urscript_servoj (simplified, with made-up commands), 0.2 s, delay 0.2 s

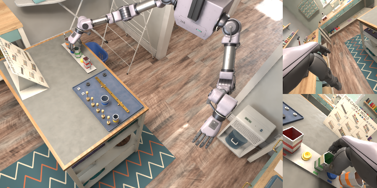R joints 24 48 49 60 -50 -27, 493 -695 92, 1 2 -100, 99 -15 1, 38, tips 15 20 124, 23 73 125, 5 73 125, -12 43 55, -28 40 51. L joints 32 28 98 28 -92 4, 593 425 292, 0 0 -100, -100 0 0, 96, tips 15 12 123, 26 -105 124, 5 -106 125, -16 -106 122, -40 -102 103. Torso joints 784. Base. Camera 1203 394 1292, -49 -30 -82, -62 78 9
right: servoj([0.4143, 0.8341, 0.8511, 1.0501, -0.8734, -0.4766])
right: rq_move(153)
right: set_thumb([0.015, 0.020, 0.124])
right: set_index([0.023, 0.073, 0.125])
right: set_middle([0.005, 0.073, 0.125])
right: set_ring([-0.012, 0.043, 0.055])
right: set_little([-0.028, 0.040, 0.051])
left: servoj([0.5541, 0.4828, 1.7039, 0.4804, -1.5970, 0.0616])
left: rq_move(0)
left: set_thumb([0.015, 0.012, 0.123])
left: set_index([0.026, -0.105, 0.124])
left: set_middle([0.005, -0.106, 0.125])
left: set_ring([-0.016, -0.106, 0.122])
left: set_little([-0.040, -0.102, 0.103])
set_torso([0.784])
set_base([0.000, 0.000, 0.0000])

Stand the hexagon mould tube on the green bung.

right: servoj([0.3979, 0.8393, 0.8737, 1.0495, -0.8757, -0.4586])
right: rq_move(146)
right: set_thumb([0.015, 0.019, 0.124])
right: set_index([0.023, 0.074, 0.125])
right: set_middle([0.005, 0.074, 0.125])
right: set_ring([-0.012, 0.043, 0.056])
left: servoj([0.5548, 0.4834, 1.7047, 0.4812, -1.5985, 0.0621])
set_base([0.000, 0.000, -0.0001])
